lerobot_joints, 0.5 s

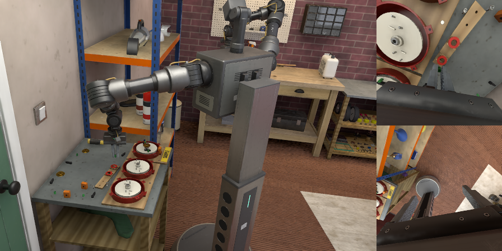R joints -29 137 39 127 -64 31 162, 410 -343 452, 0 0 -100, 0 -100 0, 110. L joints 66 74 -102 111 -59 -18 -89, 343 483 91, 1 0 -100, 52 85 1, 9. Torso joints 920. Base. Camera -910 1109 949, 67 -60 -44, -63 -77 7
{"right_j1.pos": -28.9, "right_j2.pos": 137.2, "right_j3.pos": 39.5, "right_j4.pos": 126.5, "right_j5.pos": -63.7, "right_j6.pos": 31.3, "right_j7.pos": 161.7, "right_grip.pos": 100, "left_j1.pos": 66.5, "left_j2.pos": 73.9, "left_j3.pos": -102.0, "left_j4.pos": 110.9, "left_j5.pos": -58.8, "left_j6.pos": -18.3, "left_j7.pos": -88.8, "left_grip.pos": 8, "t1.pos": 919.8, "forward.pos": 0.0, "left.pos": 0.0, "turn_left.pos": 0.0}

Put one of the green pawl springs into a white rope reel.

{"right_j1.pos": -29.0, "right_j2.pos": 137.2, "right_j3.pos": 39.4, "right_j4.pos": 126.6, "right_j5.pos": -63.7, "right_j6.pos": 31.1, "right_j7.pos": 161.8, "right_grip.pos": 100, "left_j1.pos": 59.6, "left_j2.pos": 79.8, "left_j3.pos": -106.4, "left_j4.pos": 131.6, "left_j5.pos": -55.1, "left_j6.pos": -32.9, "left_j7.pos": -83.4, "left_grip.pos": 8, "t1.pos": 920.6, "forward.pos": -0.1, "left.pos": 0.0, "turn_left.pos": 0.0}
